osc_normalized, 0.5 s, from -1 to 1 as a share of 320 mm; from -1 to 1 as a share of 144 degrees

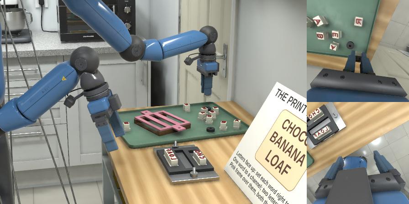R 404 -158 149, 34 6 -94, 17 -99 0, 94. L 502 594 77, 1 1 -100, -57 82 0, 19. Base. Camera 866 -1338 661, -28 91 -31, 96 29 0

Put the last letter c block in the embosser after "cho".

[0.000, 0.000, 0.000, 0.000, 0.000, 0.000, -1.00, 0.053, -0.411, 0.003, 0.000, -0.001, -0.173, 1.00, 0.000, 0.000, 0.000]
